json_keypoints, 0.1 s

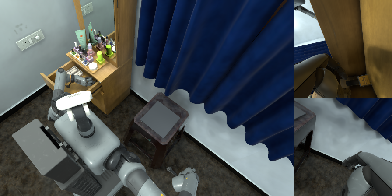R 337 -469 131, 0 0 -100, 97 -25 0, 96, tips 17 -13 122, 29 106 123, 6 107 125, -18 107 121. L 400 501 74, 93 -11 -36, 2 97 -24, 10, tips 17 -28 123, 25 -65 125, 6 -44 75, -13 -40 67. Base. Camera -47 -330 1365, 43 28 -86, 68 -72 11
{"right": {"points": [337.4, -469.9, 250.7, 280.8, -455.0, 130.9, 393.1, -483.9, 130.4], "thumb": [16.8, -12.7, 121.9], "index": [29.1, 106.0, 123.5], "middle": [5.6, 107.0, 124.6], "ring": [-18.0, 106.8, 121.1]}, "left": {"points": [288.4, 513.5, 117.2, 399.9, 515.2, 70.5, 399.3, 486.2, 77.6], "thumb": [16.8, -27.9, 123.5], "index": [25.1, -64.6, 125.2], "middle": [5.6, -43.8, 75.0], "ring": [-13.1, -40.3, 66.8]}, "base": [0.0, 0.0, 0.000]}

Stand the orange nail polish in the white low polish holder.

{"right": {"points": [337.4, -470.0, 250.7, 280.7, -455.1, 131.0, 393.1, -484.0, 130.4]}, "left": {"points": [288.3, 515.8, 116.0, 399.9, 509.7, 69.9, 397.8, 481.0, 78.3], "thumb": [16.5, -27.1, 123.6], "index": [25.3, -64.5, 125.2], "middle": [5.6, -44.0, 74.6], "ring": [-13.2, -40.2, 66.6]}}
